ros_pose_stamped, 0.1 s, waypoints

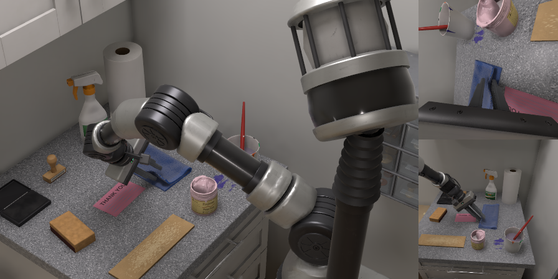R 585 -151 946, -1 -64 -77, 1 77 -64, 20. Camera -378 891 2149, 47 -63 -61, -81 -59 -1
pose: {position: {x: 0.5854, y: -0.1513, z: 0.9459}, orientation: {x: -0.004, y: -0.941, z: 0.339, w: 0.002}}
gripper: {position: 0.0196}

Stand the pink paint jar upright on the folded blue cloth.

pose: {position: {x: 0.5842, y: -0.1345, z: 0.9729}, orientation: {x: -0.004, y: -0.940, z: 0.341, w: 0.002}}
gripper: {position: 0.0286}
